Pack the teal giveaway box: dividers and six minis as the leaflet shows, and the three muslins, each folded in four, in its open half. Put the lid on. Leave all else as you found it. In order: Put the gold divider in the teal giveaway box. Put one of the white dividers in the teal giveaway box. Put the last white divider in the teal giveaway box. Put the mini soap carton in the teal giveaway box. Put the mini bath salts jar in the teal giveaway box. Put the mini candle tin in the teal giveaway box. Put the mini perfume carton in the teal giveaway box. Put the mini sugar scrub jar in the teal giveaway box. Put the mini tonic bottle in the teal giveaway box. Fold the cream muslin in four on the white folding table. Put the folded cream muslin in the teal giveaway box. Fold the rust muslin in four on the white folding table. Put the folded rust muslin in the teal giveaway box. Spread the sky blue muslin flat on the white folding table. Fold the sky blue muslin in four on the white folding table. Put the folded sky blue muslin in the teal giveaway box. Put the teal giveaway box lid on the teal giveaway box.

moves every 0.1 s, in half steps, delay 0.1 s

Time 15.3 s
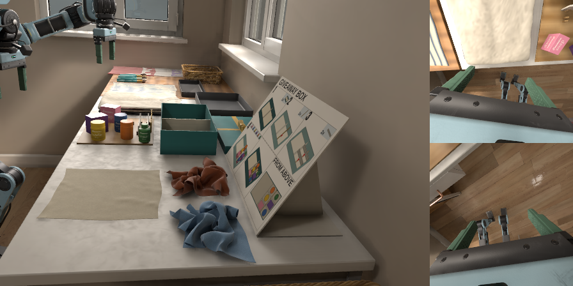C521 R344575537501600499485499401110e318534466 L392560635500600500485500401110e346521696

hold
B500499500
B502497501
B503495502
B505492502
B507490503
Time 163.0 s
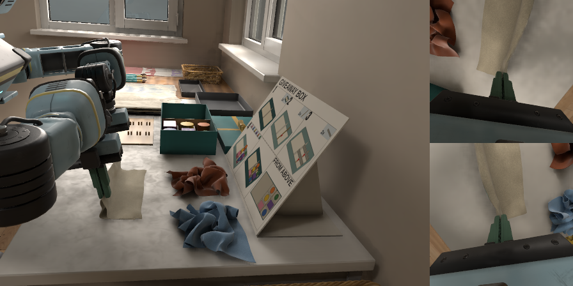C521 R446600429522598503597478513002e442548351 L440600476522597503403522487002e417543551

R470524495502502493500 L469524497500500492500
R470522495500502492500 L470522495500500492500
R472520497500500492500 L472520497502500493500e506502492
R476516498 L476516498501500496500
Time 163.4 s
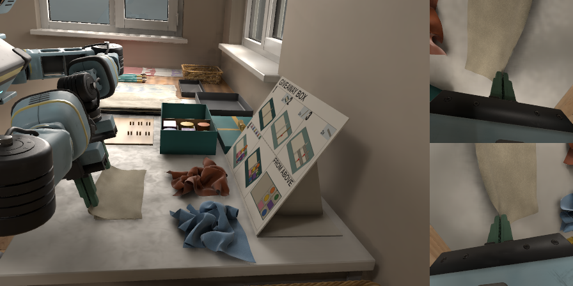C521 R441605428526596504596473512002e442551351 L434605475527596503405528487002e417546550

R483510497500500497500 L483510497500500497500
R490506498 L490506498501500499500
R494502500
hold
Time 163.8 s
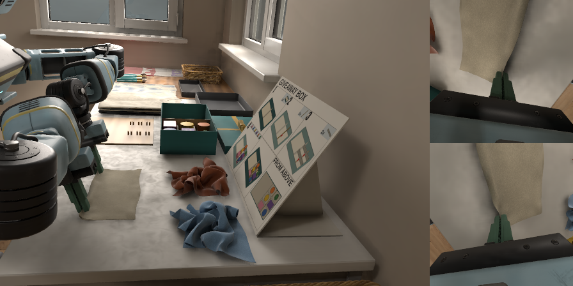C521 R436608427530595504595470512002e443553352 L430608474531595504406531487002e418546549

L500500500
hold
hold
R500498500501500499526 L497496500499500499526
R497494500 L496494499
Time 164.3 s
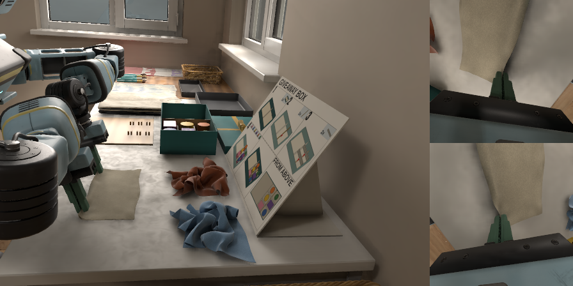C521 R436608427530595504595470512002e443553352 L429608474531595505406531487002e418546549

R494494500 L496494499500500500500
R494494500 L494496500
R496496499 L496496501
R497496500 L497496500
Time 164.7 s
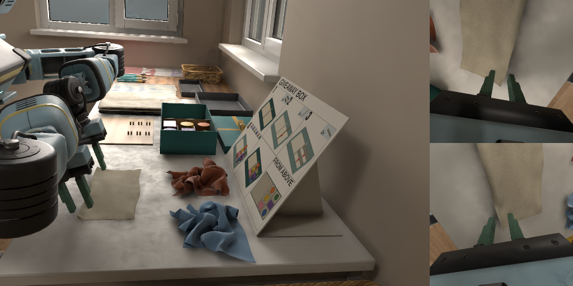C521 R435607427531595505594469512028e443553352 L428607474531595504406531487028e418546549

L499496499
hold
hold
hold
R499492499500500503500 L500494500500500503500
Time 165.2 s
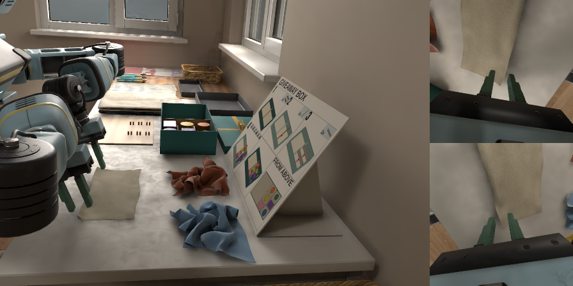C521 R435606427531595505594469512028e443552352 L428606474531595504406531487028e418545549

R496482499499498504500 L497484500500500506500
R493468498498498510500 L493468498498500510500
R493458498497498514500 L493456498498500513500
R500454494497500514500 L497458497497492514500
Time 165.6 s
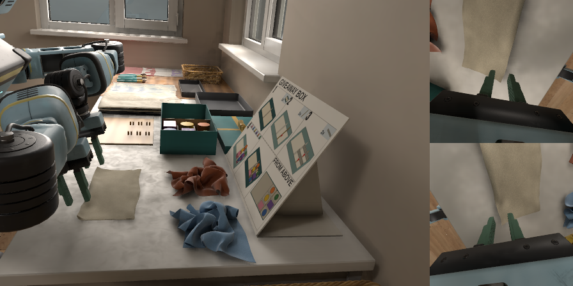C521 R434603427527596504595473513028e443550352 L427602474527596504405527487028e418543549

R507458487497500514500 L502464493495484515505
R516464479498500516500e486476474 L509474489495476515500
R523470475500500514500 L514480486496470513505
R527472474498500513500 L517484486496466513500
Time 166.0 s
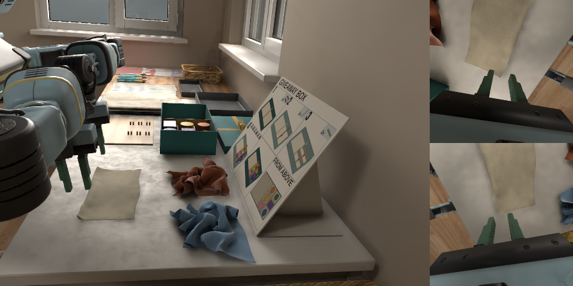C521 R435594425516599502598484514028e441545348 L428594473516599503404516476033e418540549

R526472475498500513500 L517484486496466513503
R526472475498500513500 L517484486496466513500
R526472475498500513500 L516484485494466511500
R524476479497500511500 L517486483496466510500
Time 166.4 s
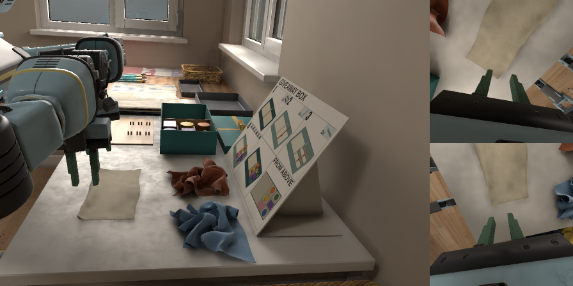C521 R441587419505600501599495514028e438543342 L432591469505600502414505450038e419539546

R520480483497500508500 L516490485496466507500e506490483
R516486488 L514496483499464504500
R513490490 L513498482499464501500
R511492492 L513500482500464500500
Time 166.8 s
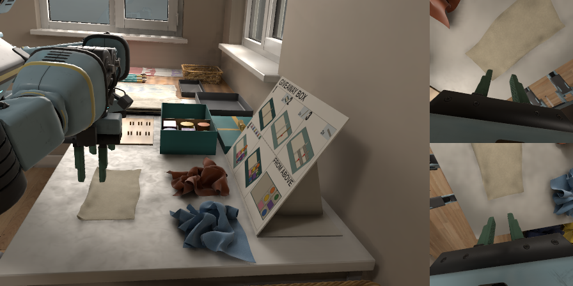C521 R445583415500600500599500514028e437542341 L435589466500600501430500429038e421538542

R510492493 L513500482500464500500
R509492495 L515500480500464500500
R509494495 L513500482499464499500
R510494493 L513500482499464499500
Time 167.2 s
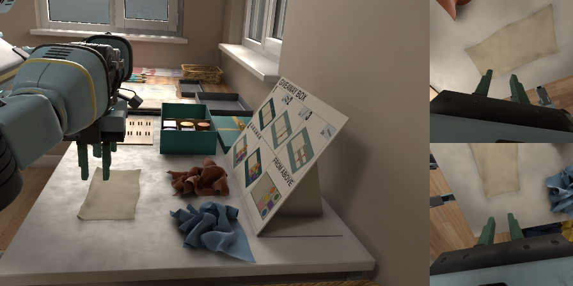C521 R447581414500600500599500514028e437541340 L438589462499600500451500413038e423537538

R510492493 L513500482500464500500
R510492493 L513500482500464500500e506488477
R510492493 L513500482500464500500
R511492495 L513500482500464500500
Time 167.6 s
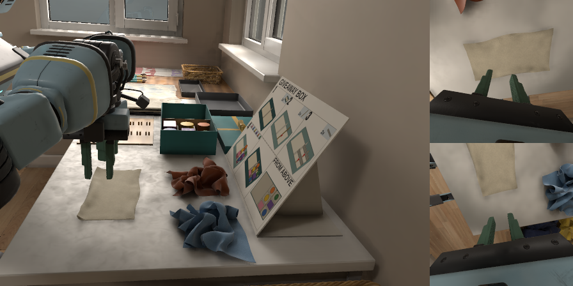C521 R450580412500600499599500514028e436541339 L441589458500600500476500403038e424536534

R511494495 L512500480500464500500
R510494493 L513500482500464500500
R509492495 L512500483500468500500
R507494496 L509500489500476500500
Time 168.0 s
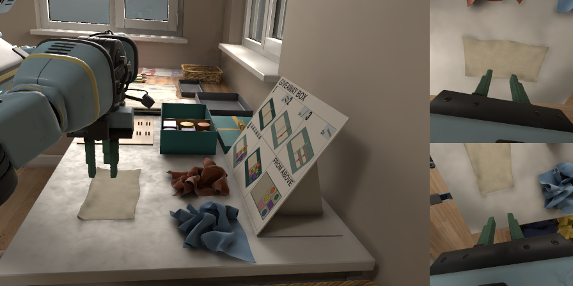C521 R452578411500600500599500514028e436541338 L444589454499600500503500400038e426535530

L506500492500484500500
R501500499
hold
hold
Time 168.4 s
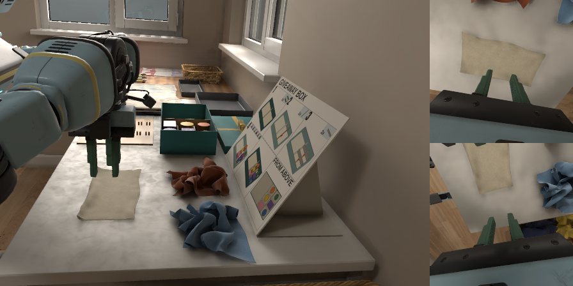C521 R453577411500600499599500514028e436540338 L444589452499600500513500401038e426535528

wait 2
L500508500
L500518500500500500503
L500532500
L500544500
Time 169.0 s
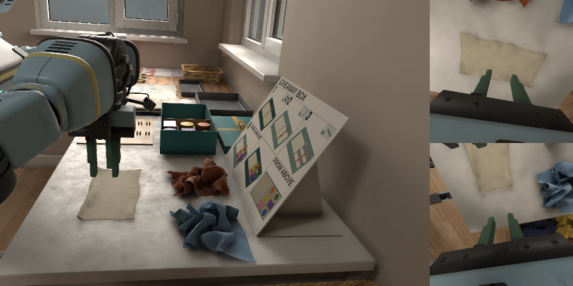C521 R453577411500600499599500514028e436540338 L445591452499600500513500401041e426536528

L500552500499500499500e503520500
L500556500
L500554500
L500548500501500499503
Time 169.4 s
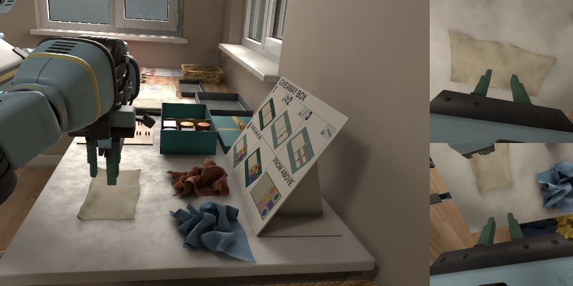C521 R453577411500600499599500514028e436541338 L445603452500600500513500401041e427541528

L500536500
L500522500
L500512500
hold
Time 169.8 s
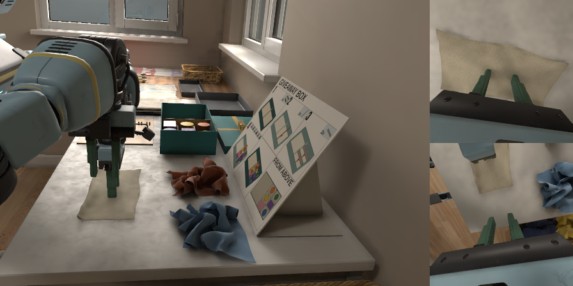C521 R453577411500600499599500514028e436540338 L445609452501600500513500401044e427545528

L500502500500500500497
L500502500500500500509
hold
hold
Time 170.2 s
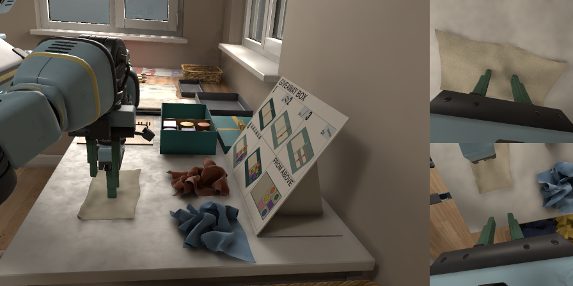C521 R453577411500600499599500514028e436540338 L445609452501600500513500401043e428546528

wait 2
L500502500500500500497
hold
L501502501500500500497
hold
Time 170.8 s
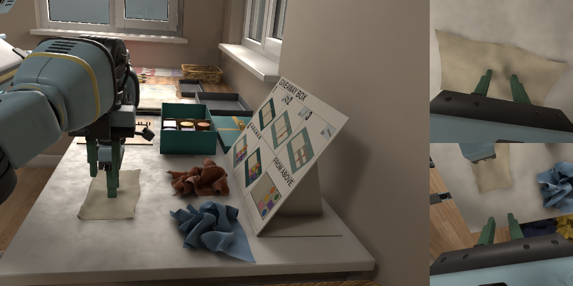C521 R453577411500600499599500514028e436540338 L445609452501600500513500401040e428546528

L500502500500500500497
hold
L500502500500500500497
hold
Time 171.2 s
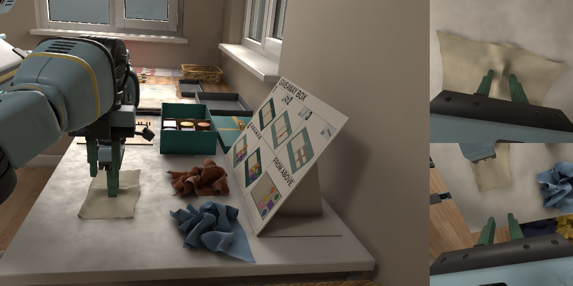C521 R453577411500600499599500514028e436540338 L445609452501600500513500401035e427546528

L499502501500500500497
hold
L500502500500500500497
hold
